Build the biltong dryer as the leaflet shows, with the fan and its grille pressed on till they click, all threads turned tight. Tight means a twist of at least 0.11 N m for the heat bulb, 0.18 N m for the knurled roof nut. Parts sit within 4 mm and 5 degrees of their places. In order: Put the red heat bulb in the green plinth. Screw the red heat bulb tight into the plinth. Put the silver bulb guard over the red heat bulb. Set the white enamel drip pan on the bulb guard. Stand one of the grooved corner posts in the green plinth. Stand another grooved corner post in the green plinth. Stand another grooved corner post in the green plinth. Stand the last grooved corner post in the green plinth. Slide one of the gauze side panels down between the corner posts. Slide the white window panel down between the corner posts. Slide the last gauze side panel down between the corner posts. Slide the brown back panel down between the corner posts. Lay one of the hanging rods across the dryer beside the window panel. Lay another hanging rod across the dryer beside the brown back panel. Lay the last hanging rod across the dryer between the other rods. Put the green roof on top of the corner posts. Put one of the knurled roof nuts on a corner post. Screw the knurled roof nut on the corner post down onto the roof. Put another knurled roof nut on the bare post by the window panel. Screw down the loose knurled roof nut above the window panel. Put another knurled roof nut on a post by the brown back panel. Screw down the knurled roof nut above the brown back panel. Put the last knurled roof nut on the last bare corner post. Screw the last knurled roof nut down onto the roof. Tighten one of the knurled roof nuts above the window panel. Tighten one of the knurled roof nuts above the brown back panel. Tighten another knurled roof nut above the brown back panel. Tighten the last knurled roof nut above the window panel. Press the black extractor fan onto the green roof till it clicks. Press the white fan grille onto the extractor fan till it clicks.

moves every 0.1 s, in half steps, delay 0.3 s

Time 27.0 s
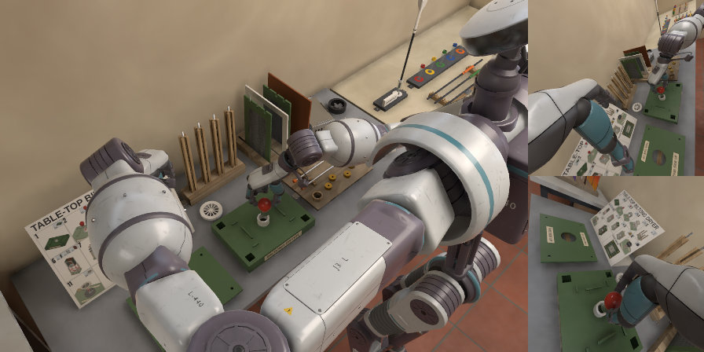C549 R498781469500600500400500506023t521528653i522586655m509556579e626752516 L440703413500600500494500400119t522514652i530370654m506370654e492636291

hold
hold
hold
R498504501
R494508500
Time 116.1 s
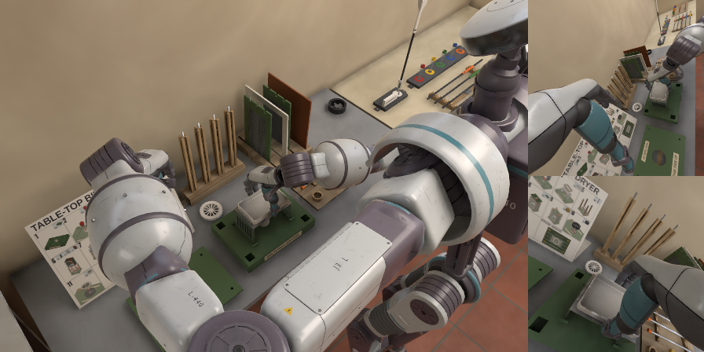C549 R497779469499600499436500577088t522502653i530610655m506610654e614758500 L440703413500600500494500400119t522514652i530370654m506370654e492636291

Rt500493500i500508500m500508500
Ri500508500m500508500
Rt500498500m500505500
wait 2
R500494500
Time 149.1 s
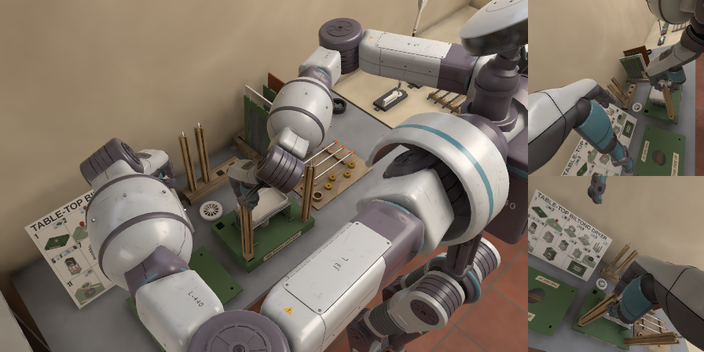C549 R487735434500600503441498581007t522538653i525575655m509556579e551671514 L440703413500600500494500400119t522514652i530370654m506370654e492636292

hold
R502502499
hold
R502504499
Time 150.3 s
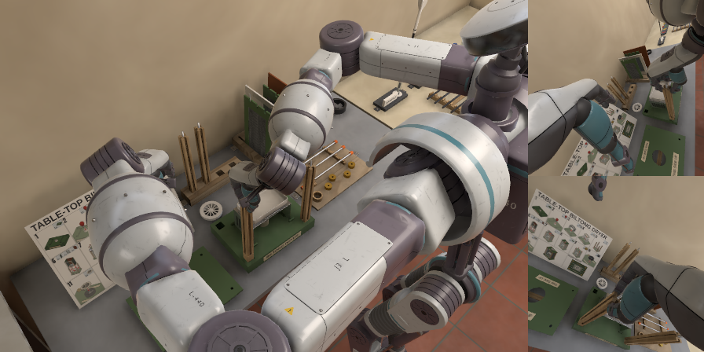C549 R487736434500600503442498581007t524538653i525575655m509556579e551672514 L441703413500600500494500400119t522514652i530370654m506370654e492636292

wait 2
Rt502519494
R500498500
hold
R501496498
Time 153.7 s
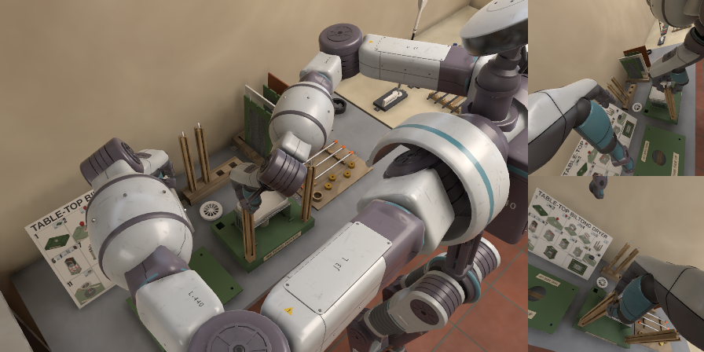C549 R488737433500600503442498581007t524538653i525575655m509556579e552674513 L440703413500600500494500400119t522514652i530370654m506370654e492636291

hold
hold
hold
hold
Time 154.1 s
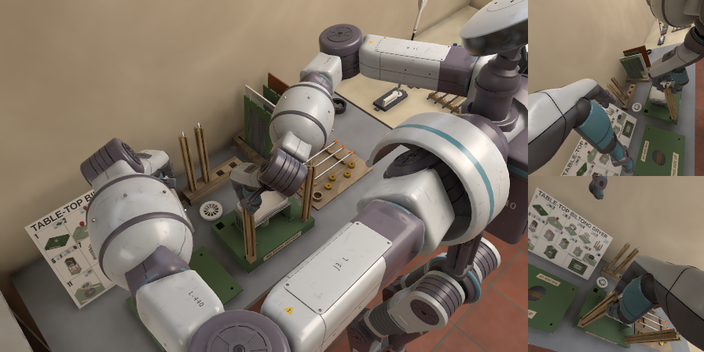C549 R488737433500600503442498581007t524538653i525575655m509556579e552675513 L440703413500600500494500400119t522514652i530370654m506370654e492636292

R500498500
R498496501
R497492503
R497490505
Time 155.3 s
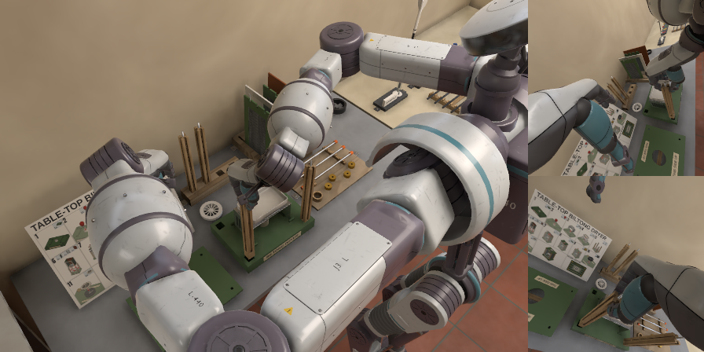C549 R487735435500600503441498581008t523537653i524574655m509556579e552674514 L440703413500600500494500400119t522514652i530370654m506370654e492636291

R500500500
hold
hold
hold
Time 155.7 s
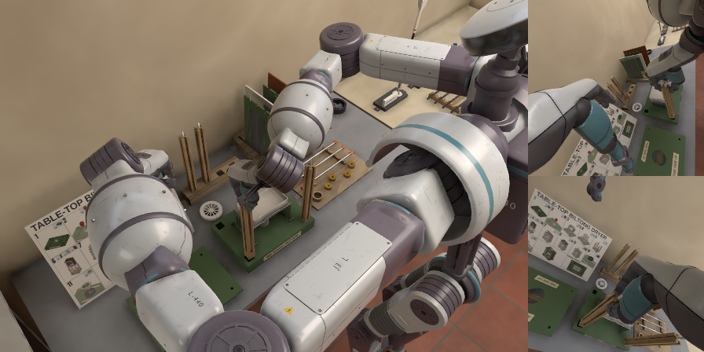C549 R487735435500600503442498581008t523537653i524574655m509556579e552674514 L440703413500600500494500400119t522514652i530370654m506370654e492636291

R501500498
R499502498
R499504498
R499506498
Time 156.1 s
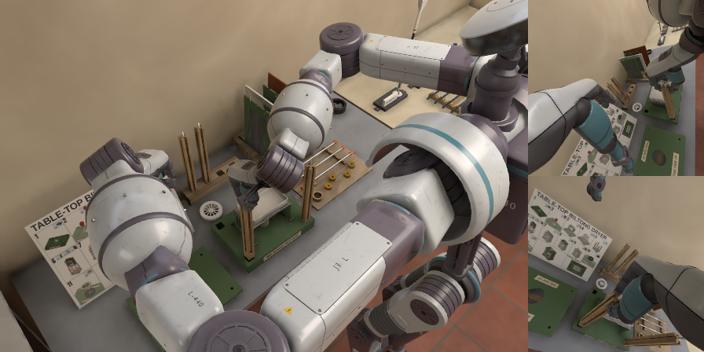C549 R487736435500600503442498581008t523537653i524574655m509556579e552674514 L440703413500600500494500400119t522514652i530370654m506370654e492636291

R501508496
R501508498
R500510500
R500514500
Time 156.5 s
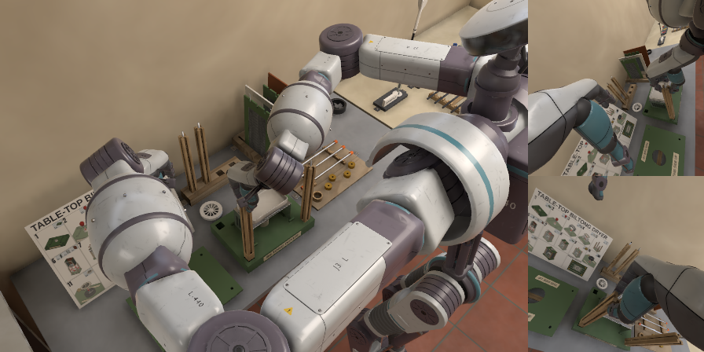C549 R486737434500600503441498581008t523538653i524574655m509556579e552675514 L440703413500600500494500400119t522514652i530370654m506370654e492636291

R500500500
hold
hold
hold
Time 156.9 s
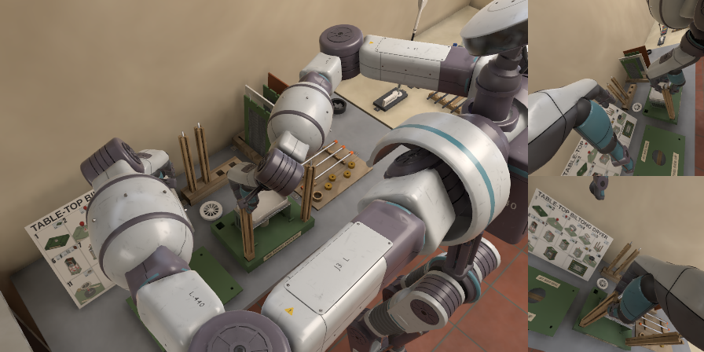C549 R486737434500600503441498581007t523538653i524574655m509556579e552675513 L441703413500600500494500400119t522514652i530370654m506370654e492636291

hold
hold
hold
R499498502
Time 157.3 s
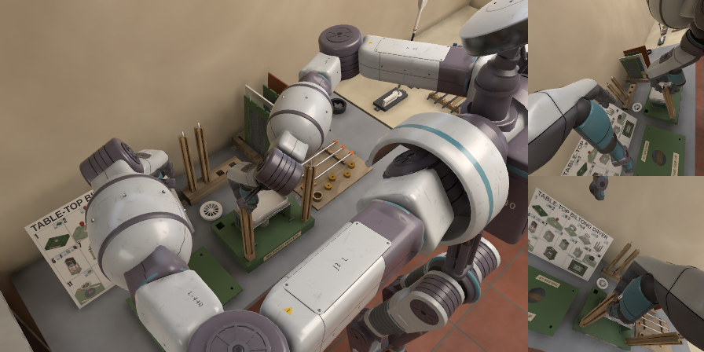C549 R486737434500600503441498581007t523538653i524575655m509556579e552675513 L440703413500600500494500400119t522514652i530370654m506370654e492636292

hold
R498498499
hold
R499500498
R498504499
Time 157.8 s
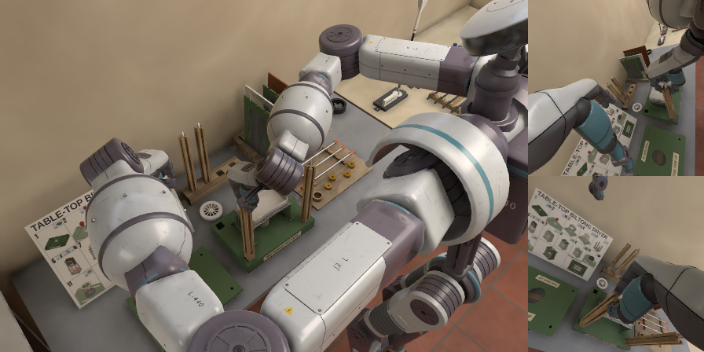C549 R486737434500600503442498581007t523538653i524575655m509556579e552675513 L440703413500600500494500400119t522514652i530370654m506370654e492636292

R498508499
R500510500
R500510500
R500510500
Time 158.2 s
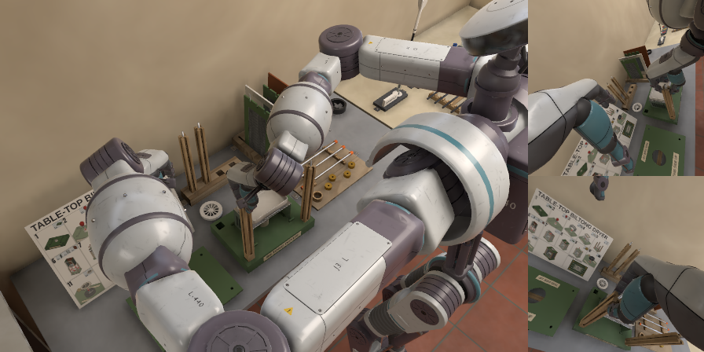C549 R486737434500600503441498581007t523538653i524575655m509556579e552675513 L440703413500600500494500400119t522514652i530370654m506370654e492636291

R500510500e502516499
R500512500e504526499
R500512500e507534498
R500512500e507532498
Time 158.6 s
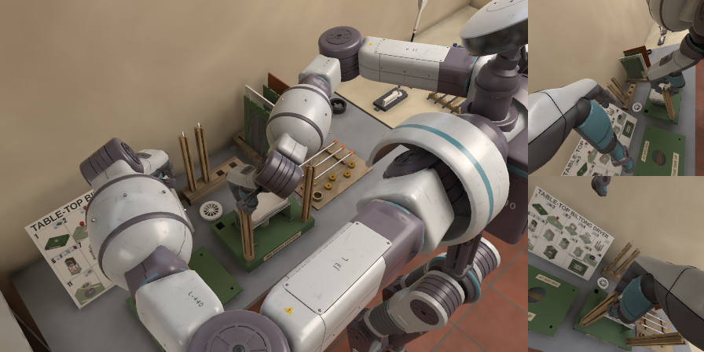C549 R486739434500600503442498581007t523538653i524575655m509556579e552676513 L440703413500600500494500400119t522514652i530370654m506370654e492636291

R500512500
R502514501
R500512500
R501512498
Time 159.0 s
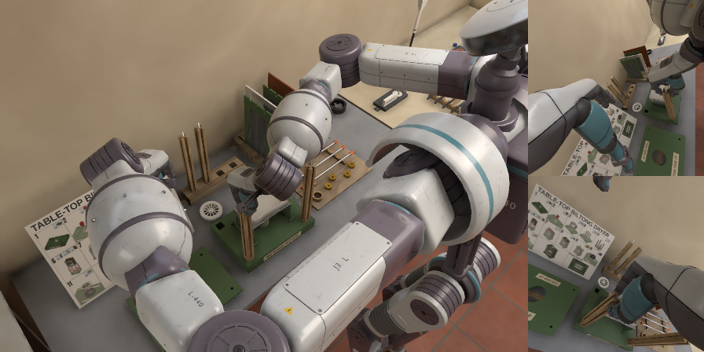C549 R486741434500600503442498581007t522538653i524575655m509556579e553682513 L440703413500600500494500400119t522514652i530370654m506370654e492636291

R501512498e503518497
R501512498e507528496
R500512500e509534496
R500510500e507530496
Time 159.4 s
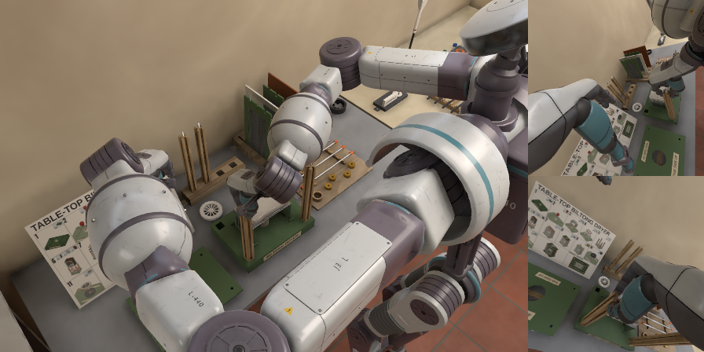C549 R486744434500600503442498581007t522538653i524575655m509556579e553684512 L440703413500600500494500400119t522514652i530370654m506370654e492636291

R500512500e505522497
hold
R498500499 L498500499
hold
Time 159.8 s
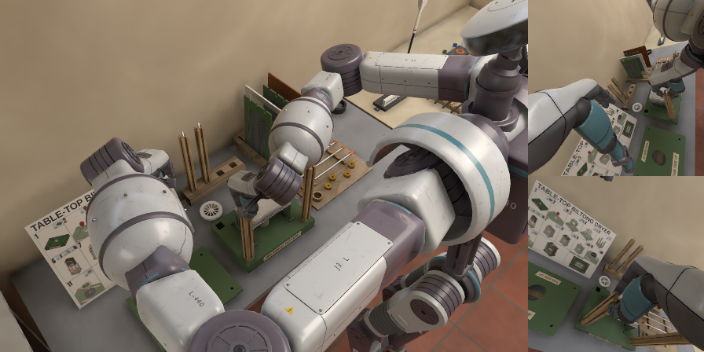C549 R486745434500600503442498581007t522538653i524575655m509556579e555689512 L440703413500600500494500400119t522514652i530370654m506370654e492636291

hold
hold
hold
hold
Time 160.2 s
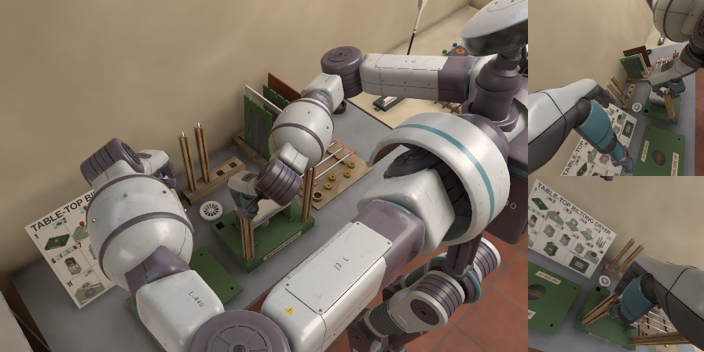C549 R486745434500600503442498581007t522538653i524575655m509556579e555690512 L440703413500600500494500400119t522514652i530370654m506370654e492636292

Rt501513497i502485495
Rt500504499i500496499
Rt500499500i500501500
hold
R500502500i500501500
Rt501499500
Rt501497500i500503500
Rt500493500i499508499m500500502
Rt500490500i498512499m500498508
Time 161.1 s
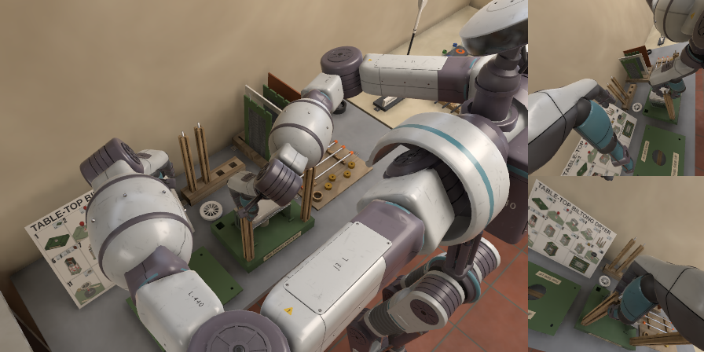C549 R486745434500600503442498581011t521536653i524577656m509556579e555690512 L440703413500600500494500400119t522514652i530370654m506370654e492636291

Rt500491500i498511500m500499506
Rt500495500i499506500m500500507
Rt500499500m500500507
Rt500501500
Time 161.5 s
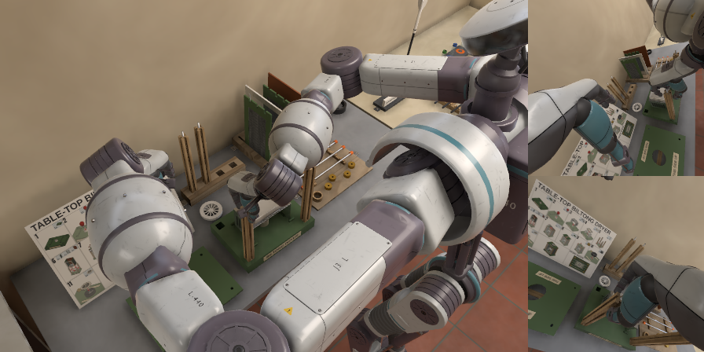C549 R486745434500600503442498581023t522527654i523586655m509555584e555690512 L440703413500600500494500400119t522514652i530370654m506370654e492636291

Rm500499504
R500496500m500500502
R500482500
R500462500
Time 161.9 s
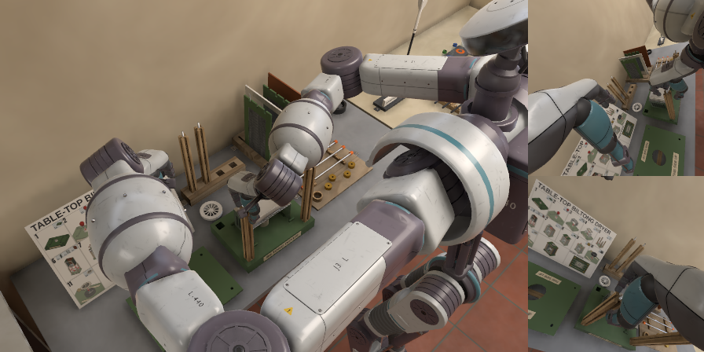C549 R486745434500600503442498581027t522525653i522590655m509554591e555690512 L440703413500600500494500400119t522514652i530370654m506370654e492636291

R500438500e491466502
R499424502e486436507
R497428503e483416508
R493446511e488412513
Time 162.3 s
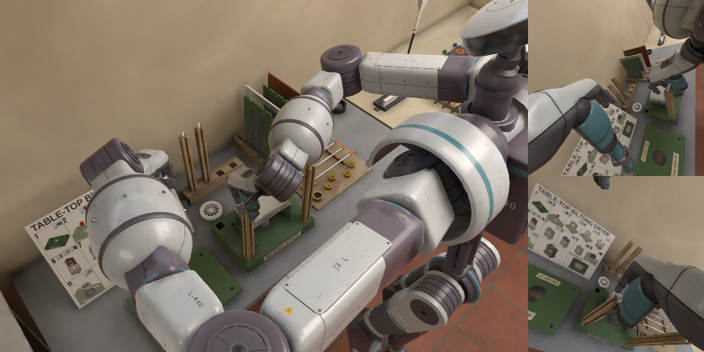C549 R486740434500600503442498581026t522526653i522590655m509554593e555689512 L440703413500600500494500400119t522514652i530370654m506370654e492636291

R484470531e502426523
R473488557499498498500e517452538
R459498586499496498500e534476552
R448502611498496499500e544486561
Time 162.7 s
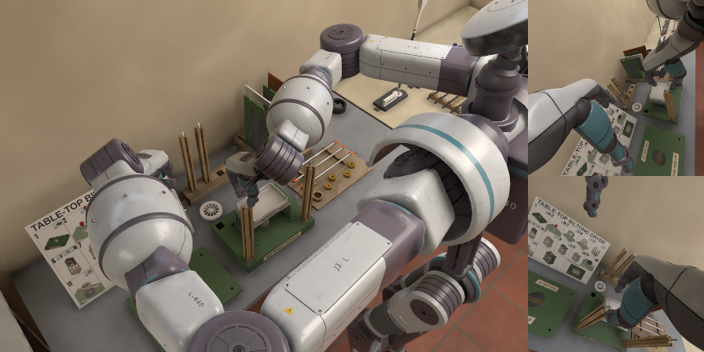C549 R485727435500600503441497581026t522526653i522590655m509554593e552675514 L440703413500600500494500400119t522514652i530370654m506370654e492636292

R440498627498496501500e550484563
R439498633498496501500e550486561
R439500633498496501500e546490553
R437500632498496501500e542492546
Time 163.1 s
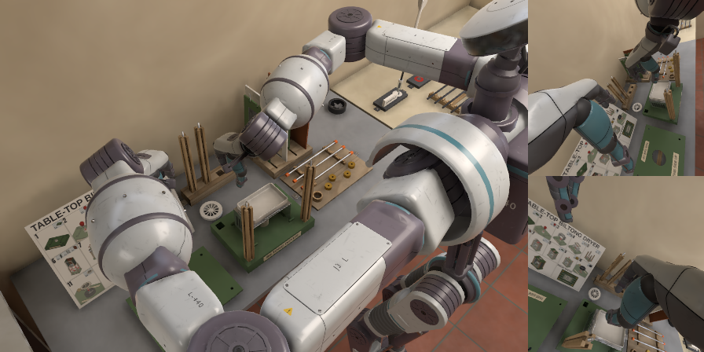C549 R476727453501600503440499580026t522526653i522590655m509554593e557667523 L440703413500600500494500400119t522514652i530370654m506370654e492636291

R435500632499494502500e540510537
R434500634499494502500e534514529
R439502633499496502500e527510524
R441502625499496504500e520500518
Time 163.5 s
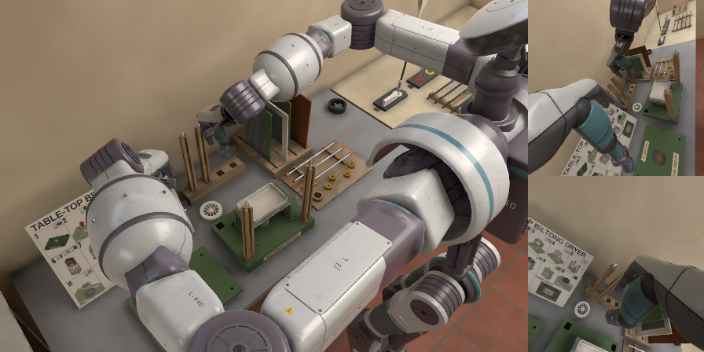C549 R464726480502600501437500578026t522526653i522590655m509554593e566665533 L440703413500600500494500400119t522514652i530370654m506370654e492636291

R450504605499496504500e513502512
R461506579e507504506
R477518548499498502500
R488524522
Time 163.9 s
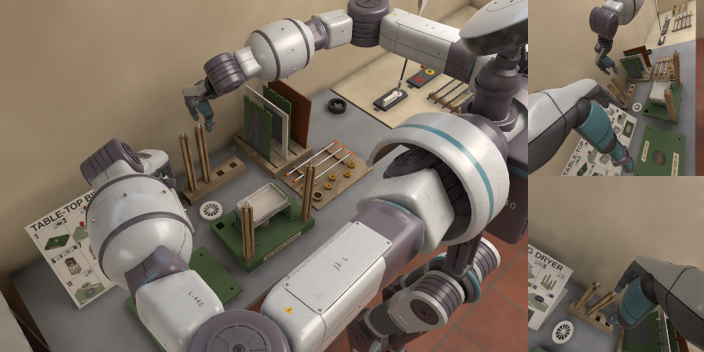C549 R451726506501600500434501576026t522526653i522590655m509554593e571666538 L440703413500600500494500400119t522514652i530370654m506370654e492636291

R496520507
hold
hold
hold
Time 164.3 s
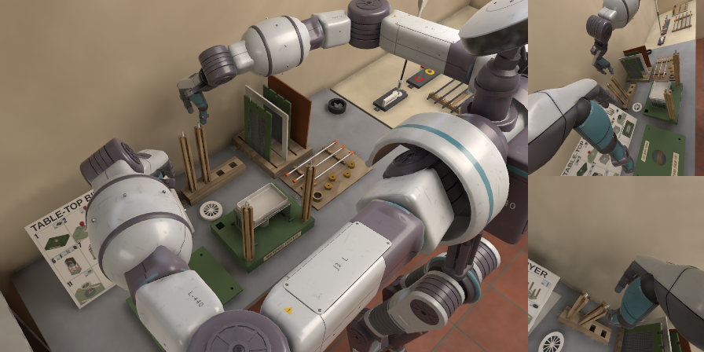C549 R447730515501600500434501575026t522526653i522590655m509554593e572668538 L440703413500600500494500400119t522514652i530370654m506370654e492636292

hold
hold
R501516498
R501534496
R502554494
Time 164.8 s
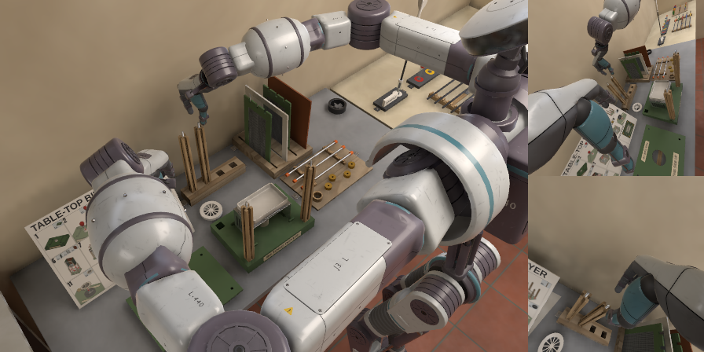C549 R447730515500600500434500575026t522526653i522590655m509554593e572668538 L440703413500600500494500400119t522514652i530370654m506370654e492636292

R501562496e502528494
R501556498
R500540500
R500522500
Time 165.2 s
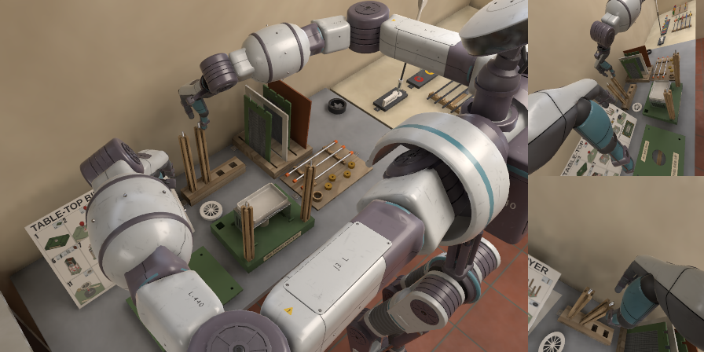C549 R447736514500600500434500575026t522526653i522590655m509554593e572672538 L440703413500600500494500400119t522514652i530370654m506370654e492636292

R500508500
hold
hold
hold
